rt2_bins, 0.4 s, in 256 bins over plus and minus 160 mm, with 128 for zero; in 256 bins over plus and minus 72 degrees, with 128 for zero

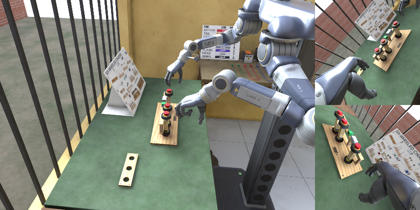R 442 -250 123, 0 0 -100, 82 58 0, 60, tips 15 9 124, 24 84 125, 6 84 126, -10 41 66, -21 39 59. L 359 251 217, 0 0 -100, -91 42 0, 70, tips 14 -4 125, 24 -89 126, 6 -90 125, -10 -40 66, -21 -39 59. Base. Camera 423 1048 776, 8 -84 -53, -99 -10 1

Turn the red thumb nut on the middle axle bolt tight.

1 128 128 128 128 128 128 94 128 128 128 128 128 128 128 128 128 128 128 128 128 128 128 128 128 128 128 128 128 69 128 128 128 128 128 128 128 128 128 128 128 128 128 128 128 128 128 128
